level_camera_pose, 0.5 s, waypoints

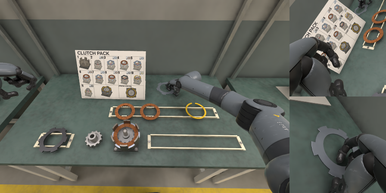R 192 633 615, -1 100 1, -49 -1 87, 17, tips 17 23 107, 26 69 108, 6 44 75, -13 40 67. L -428 319 310, 0 100 0, -59 0 -81, 12, tips 17 -26 108, 26 -66 109, 6 -44 74, -13 -41 67. Base. Camera 632, 0 74 67, 100 0 0
R548658404499600501451499587017t500500500i500500500m500500500r500500500 L393580328500600500441500419012t500500500i500500500m500500500r500500500 B500500500

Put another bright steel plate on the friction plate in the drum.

R548659404499600501451499587009t500503500i500492501r500500501 Li500500501r500500499
